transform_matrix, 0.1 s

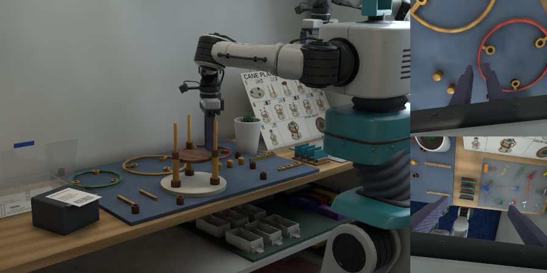R 435 -220 304, 0 0 -100, 0 -100 0, 128. L 583 126 61, 0 0 -100, 87 -50 0, 24. Base. Camera -804 1261 552, 75 -61 -25, -63 -78 0
right matrix: 1.000 0.000 0.001 0.435 0.000 -1.000 0.001 -0.220 0.001 -0.001 -1.000 0.304; gripper: 0.128
left matrix: 0.495 0.869 0.003 0.583 0.869 -0.495 0.000 0.126 0.001 0.002 -1.000 0.061; gripper: 0.024
base: 0.000 0.000 0.000

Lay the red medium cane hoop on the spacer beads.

right matrix: 1.000 0.000 0.000 0.435 0.000 -1.000 0.001 -0.220 0.000 -0.001 -1.000 0.304
left matrix: 0.496 0.868 0.003 0.583 0.868 -0.496 0.000 0.126 0.001 0.003 -1.000 0.055
